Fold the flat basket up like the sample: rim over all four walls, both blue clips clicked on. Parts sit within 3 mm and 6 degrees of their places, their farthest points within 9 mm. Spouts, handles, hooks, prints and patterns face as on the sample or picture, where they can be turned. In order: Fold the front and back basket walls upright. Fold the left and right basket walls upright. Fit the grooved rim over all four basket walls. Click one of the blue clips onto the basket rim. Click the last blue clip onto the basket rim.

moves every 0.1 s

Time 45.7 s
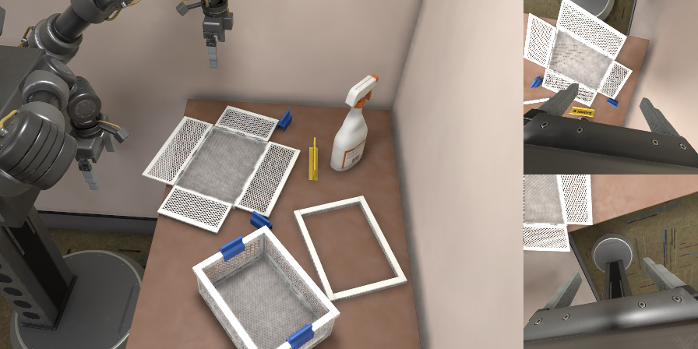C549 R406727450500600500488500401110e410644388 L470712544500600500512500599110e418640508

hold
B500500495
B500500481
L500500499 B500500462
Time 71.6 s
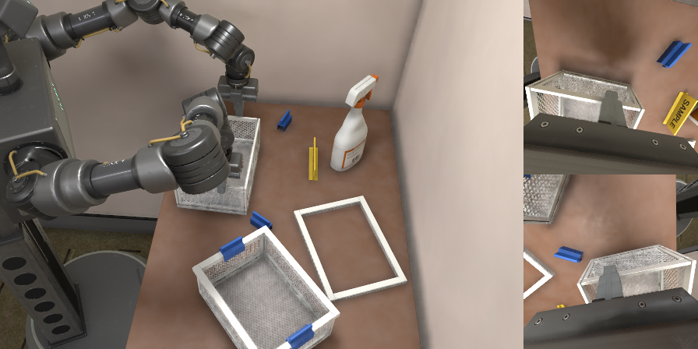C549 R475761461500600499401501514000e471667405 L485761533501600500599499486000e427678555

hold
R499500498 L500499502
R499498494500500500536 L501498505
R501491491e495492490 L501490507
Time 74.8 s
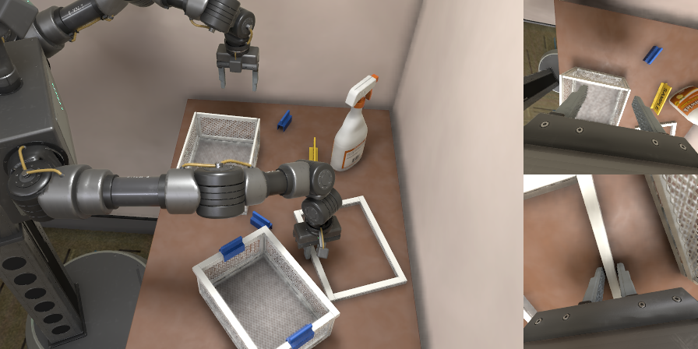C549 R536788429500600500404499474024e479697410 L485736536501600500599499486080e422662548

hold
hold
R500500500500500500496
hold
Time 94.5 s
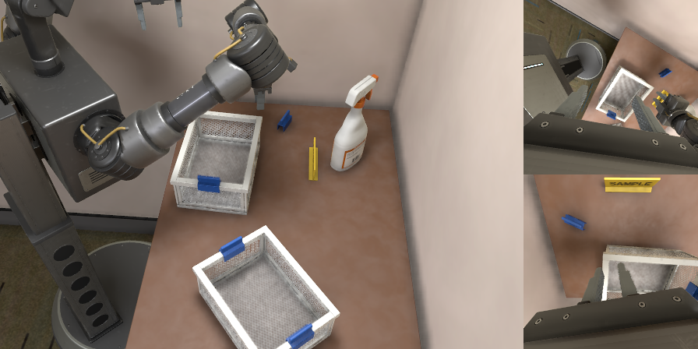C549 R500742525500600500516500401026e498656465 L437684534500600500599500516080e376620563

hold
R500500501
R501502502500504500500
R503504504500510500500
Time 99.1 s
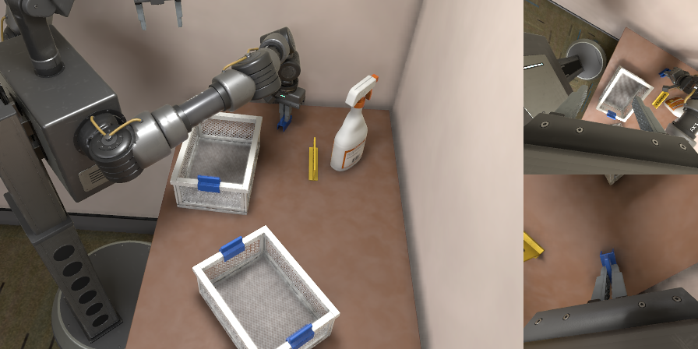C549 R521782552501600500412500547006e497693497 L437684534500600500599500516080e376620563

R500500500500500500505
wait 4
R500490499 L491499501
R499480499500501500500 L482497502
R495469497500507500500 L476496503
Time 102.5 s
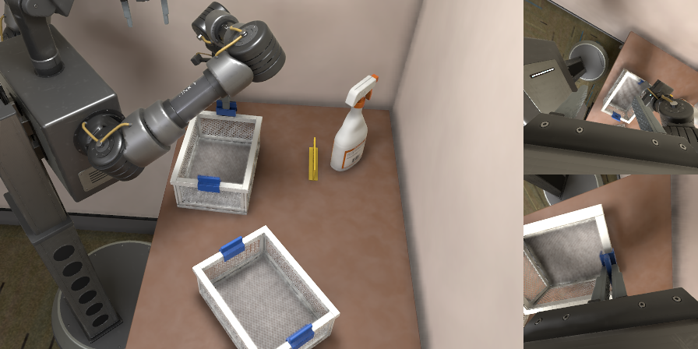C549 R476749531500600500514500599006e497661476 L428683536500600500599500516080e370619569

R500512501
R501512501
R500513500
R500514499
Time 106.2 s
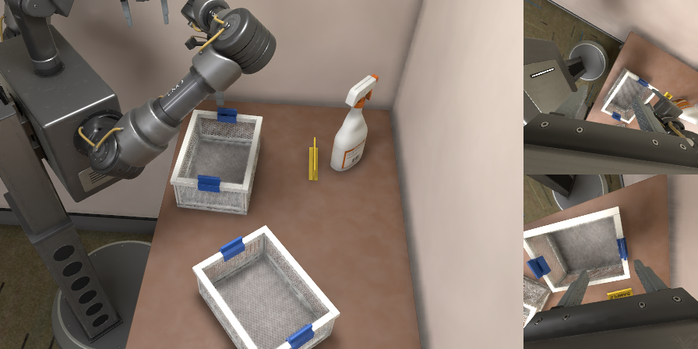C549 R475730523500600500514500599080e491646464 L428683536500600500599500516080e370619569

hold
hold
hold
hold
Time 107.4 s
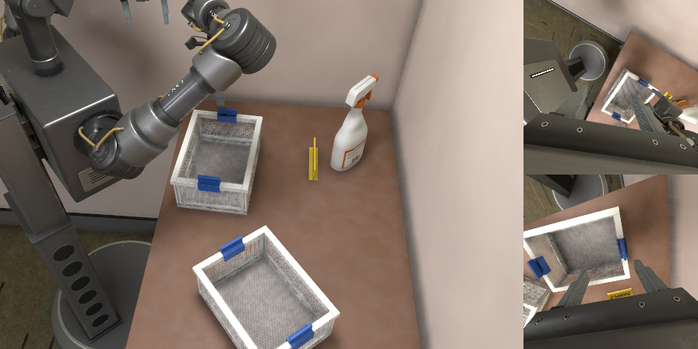C549 R474730523500600500514500599080e491646464 L428683536500600500599500516080e370619569

done
